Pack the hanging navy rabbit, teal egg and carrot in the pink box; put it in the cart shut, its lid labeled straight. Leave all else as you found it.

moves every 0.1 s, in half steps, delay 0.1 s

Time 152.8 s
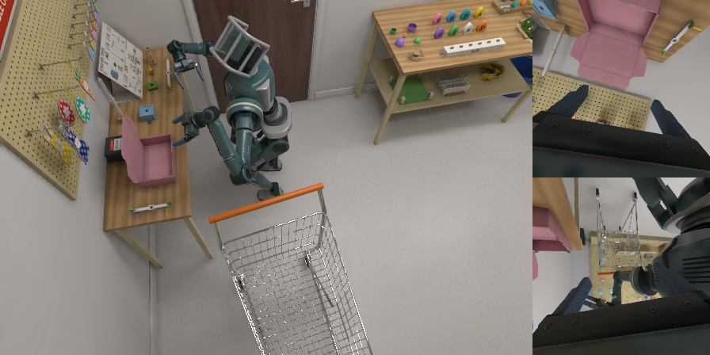C561 R388845589544548424582514556110e398866679 L382816486414550493512507401110e456843445

hold
R500496500 L500496500
R500488500e500488500 L500488500e500488500
R500476500e500476500 L500478500e500478500
R500466500e500466500 L500466500e500468500
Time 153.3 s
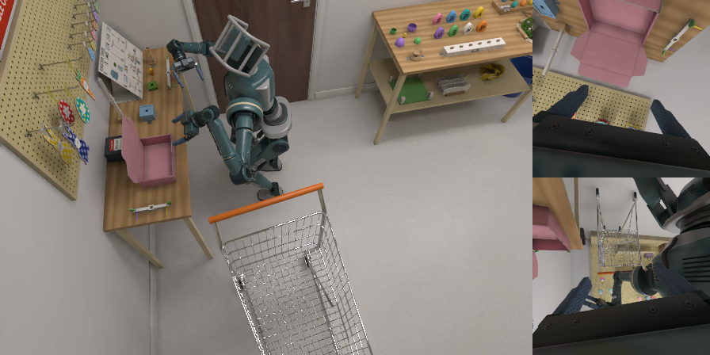C561 R388843589544548424582514556110e398865678 L382814486414550493512507401110e457841445

R500458500e498460499 L500456500e500456500
R500450500e496454498 L500450500e500450500
R500452500e498456499 L500452500e500452500
R500458500e500458500 L500458500e500458500
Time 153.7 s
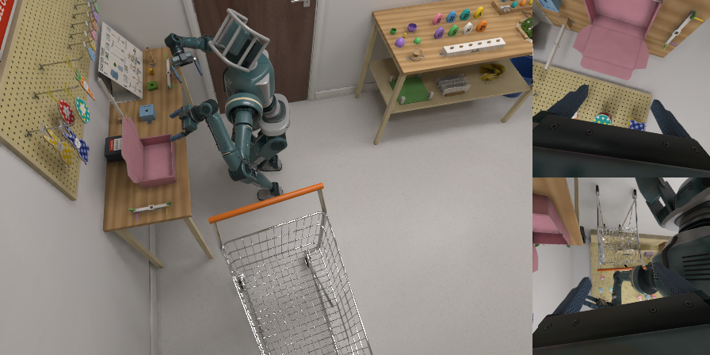C561 R388833589544548424582514556110e397856678 L382804486414551493512507401110e457832445

R500460500e500460500 L500460500e500460500
R500462500e502462501 L500462500e500462500
R500460500e502460501 L500460500e500460500
R500460500e502458501 L500460500e500460500
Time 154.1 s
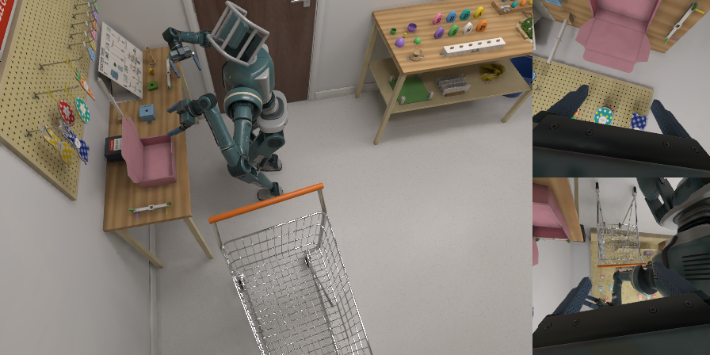C561 R388824589544548424582514556110e397847678 L382795486414551493512507401110e457823445

R500456500e500454500 L500454500e500454500
R500456500e500454500 L500454500e500454500
R500454500e500454500 L500454500e500454500
R500454500e500456500 L500456500e500456500
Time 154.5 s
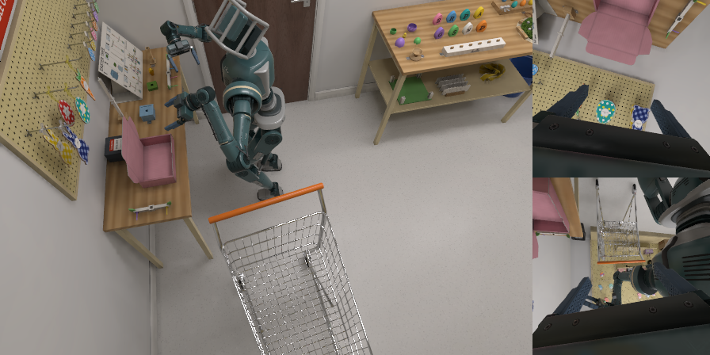C561 R388815589544548424582514556110e397837678 L382785486414551493512507401110e457813445

R500456500e500456500 L500456500e500456500
R500456500e500456500 L500458500e500458500
R500456500e500456500 L500458500e500458500
R500460500e500458500 L500460500e500460500
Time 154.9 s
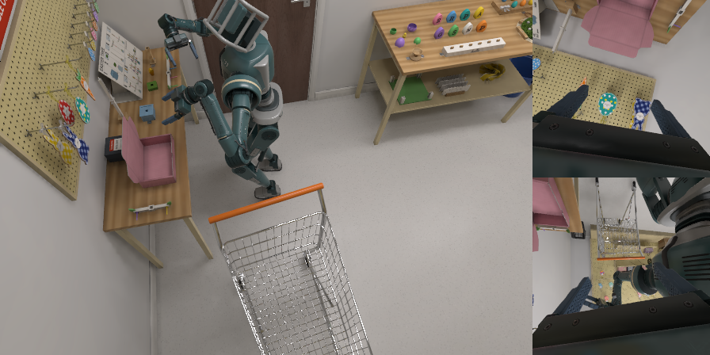C561 R388805589544548424582514556110e397828678 L382776486414551493512507401110e457804445

R500466500e504464502 L500466500e500466500
R500476500e505472502 L500476500e500478500
Re504484502 L500488500
R500498500
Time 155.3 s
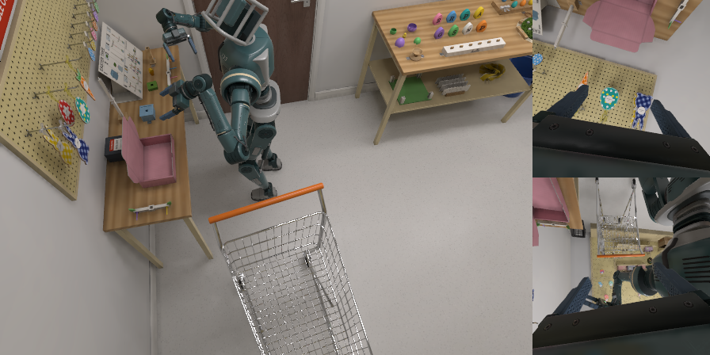C561 R388798589544548424582514556110e398820678 L382769486414550493512507401110e457797445

hold
hold
hold
R498490499498514486500 L495514487523492493500
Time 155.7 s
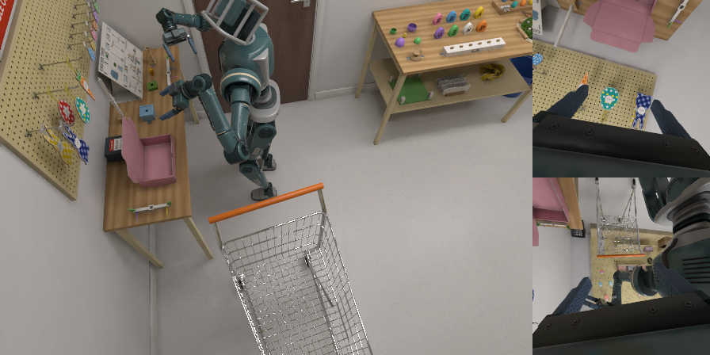C561 R388799589544548424582514556110e398819679 L382770486414551493512507401110e457796445

R495480496494530469500 L489530475548486487500
R494476495492534464500 L486538474557484482500
R493474497491534463500 L487540476557484480500
R490472498491532463500 L485540480556482479500
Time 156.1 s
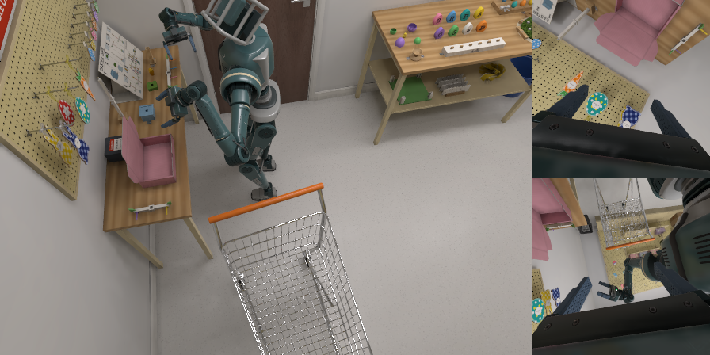C561 R387794588536536414592497538110e402821682 L380776482420560504523537410110e456802446

R486472496489530462500 L484540486555484481500
R483472494489530462500 L483540490555484481500
R482472496487530461500 L481542494556486479500
R479472497486528463500 L480540500556488479500
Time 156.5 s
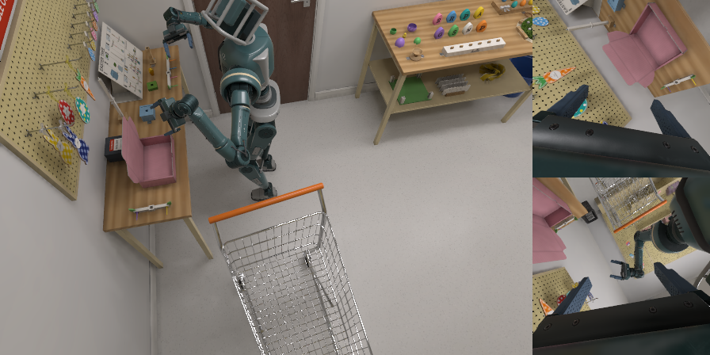C561 R384788587523520405594472517110e407822687 L376784479428566522541565436110e456808447

R477474498484526462500 L480538506556488479500
R473474501484526462500 L475536511556488477500
R472472503482526463500 L474534514556490477500e507514503
R472474505482524463500 L472530523556492479500e503514503
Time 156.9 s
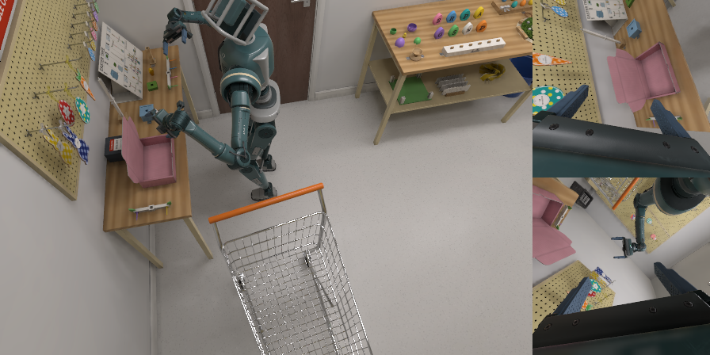C561 R379783587507504400585447504110e412823691 L371792481436563544557577471110e456814448

R472474505480522462500 L470526528556494479500e498512504
R468476507480522462500 L465520534557496482500
R467476509477522463500 L460516539557496482500
R466478511476522465500 L458506545554498483500
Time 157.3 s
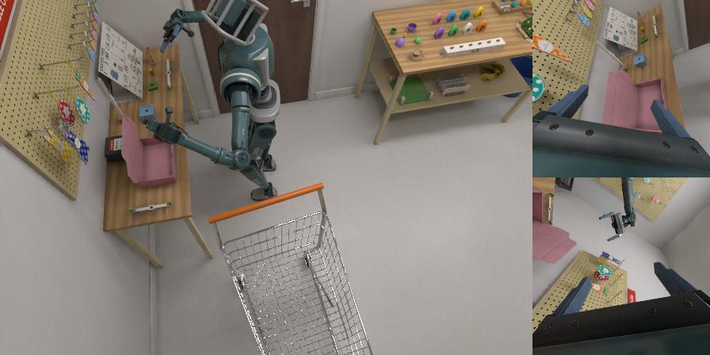C561 R372777589490490401567425501110e415822695 L364798487443549566569572506110e456816449

R466478513474520464500 L455498550553500485500
R467478516474518464500 L455490556552500486500
R466480517474518466500 L453484560551500488500e458526514
R466482517472518465500 L451474564550500492500e450540523
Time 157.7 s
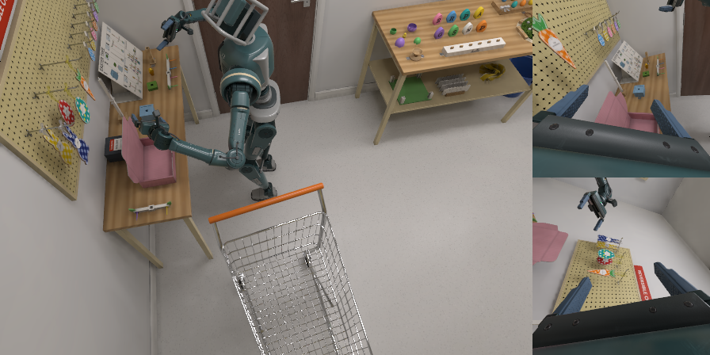C561 R365772592471477407545411508110e418819698 L354797498448526581577555532110e451817450

R466484517469518466500 L450466567549502494500
R466484522468516468500 L451456570548502495500
R467486525468516468500 L454450572547500497500
R468488527467516467500 L459444571544498500500
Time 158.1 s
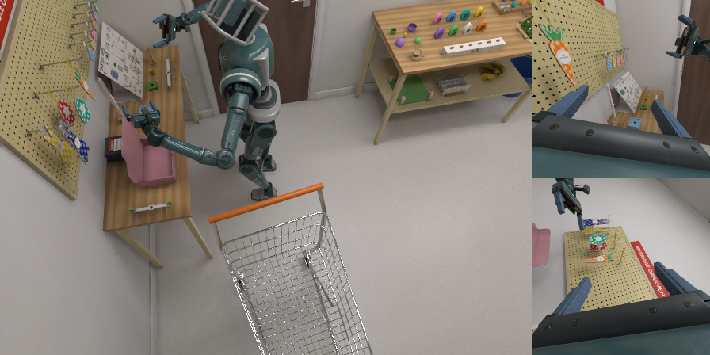C561 R357769596453466419523406526110e420810702 L343789512449498586580535548110e439826456

R470490528466514469500 L459438571541496501500
R471492526464514473500 L463434573540494503500
R472494527462514472500 L467432573540492503500
R474496528462512472500 L472430571539486502500
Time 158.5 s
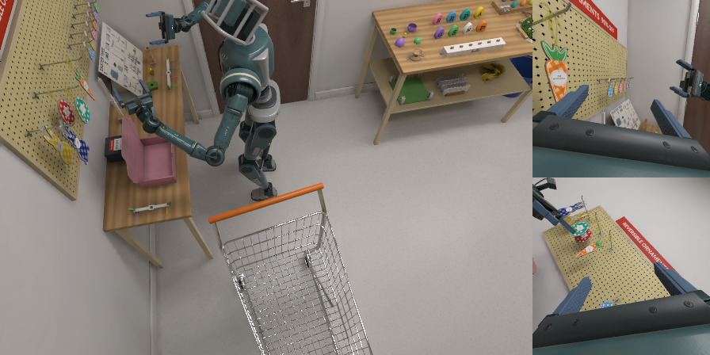C561 R350767602436459435506413548110e419806703 L335776528447471580579518559110e427832465

R476498529463512475500 L478432567536482503500
R480498526465510480500 L488446556527482503500
R484500521468508483500 L495460544519484502500
R486502520470508484500 L503468537516482503500
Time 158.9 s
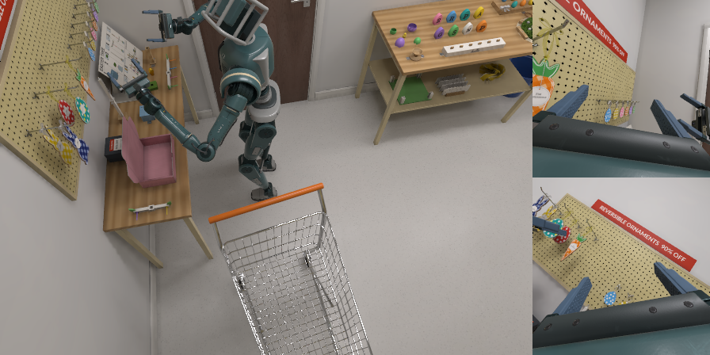C561 R345767608424456452496429570110e417809701 L330764542439454564571504570110e417830470

R487502523468508483500 L505478528515478500500
R487504523464508482500 L504490520512472497500
R487508525462510483500 L508504510506462492500e482434492
R488510526458510481500 L515520500502450486500e479456503
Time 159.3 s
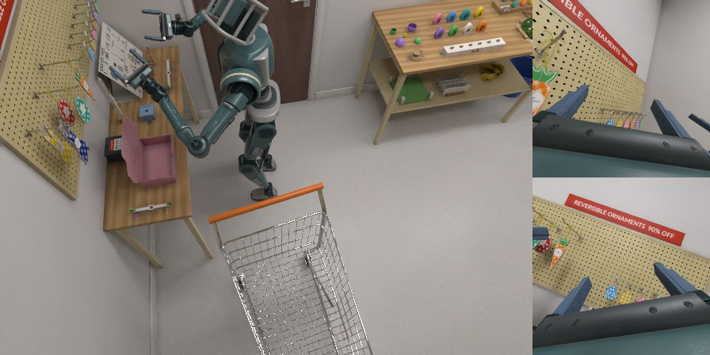C561 R343768613416457467493449586110e415814698 L331760547428448546557495582110e413812463

R490512526455510482500 L525534483497444483500e481476509
R492516527455510482500e482530472 L534544469492444483500e484494510
R493518525455510484500e482530468 L536546455488446483500e493500506
R496518523454512486500e482532463 L539544447486450483500
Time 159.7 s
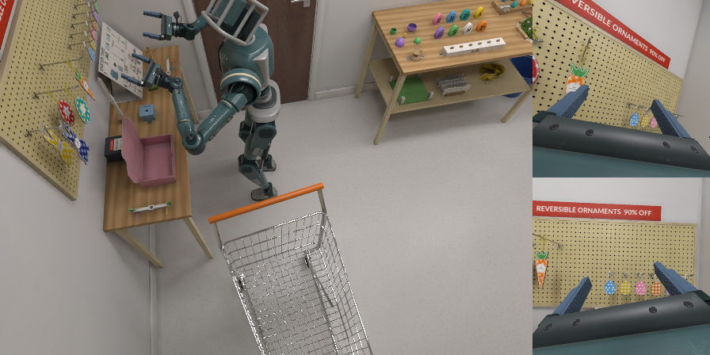C561 R341771618409461488495481598110e411820692 L337768543410459515519494598110e409806465

R500514515467508490500e487526470 L530532459489466486500
L513514482
hold
R499500502500500500500
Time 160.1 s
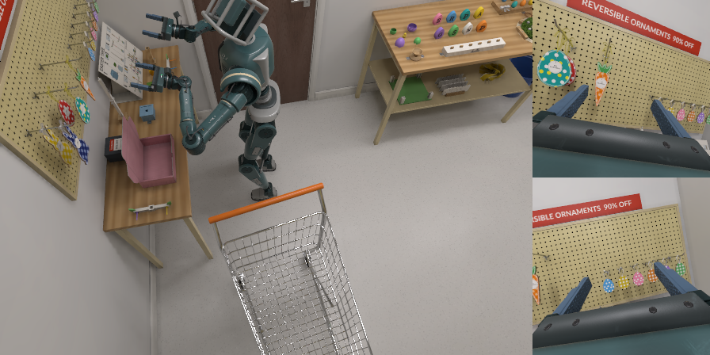C561 R340773621406466499498500600110e409825687 L342773536406466499499500600110e409806465

R500500500
hold
hold
R501498498
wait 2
